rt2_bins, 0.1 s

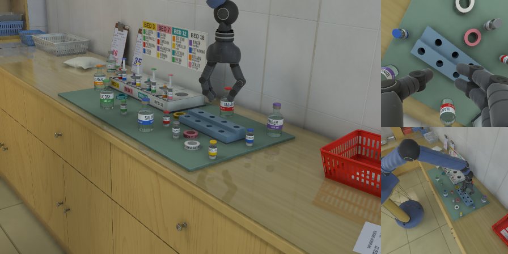R 254 -1037 144, 1 0 -100, 17 99 0, 39, tips 0 -31 176, 15 30 178, -15 30 178. Base. Camera -1157 -1157 544, 93 14 -34, 17 -99 4

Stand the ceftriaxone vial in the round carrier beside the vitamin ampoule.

0 116 113 123 128 130 137 189 128 128 128 128 128 128 128 128 128 128 128 128
